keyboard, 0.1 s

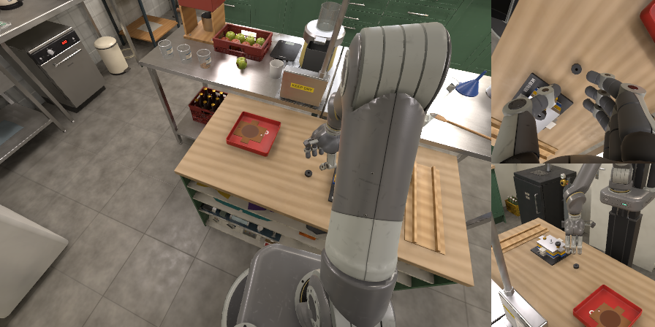R 297 730 504, 1 100 0, -30 0 95, 45, tips 0 -35 176, 30 32 178, 0 33 178, -30 32 178. Base. Camera 1729, 0 83 55, 100 0 0

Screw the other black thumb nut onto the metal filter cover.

> a2 f7 w1 q12 x1
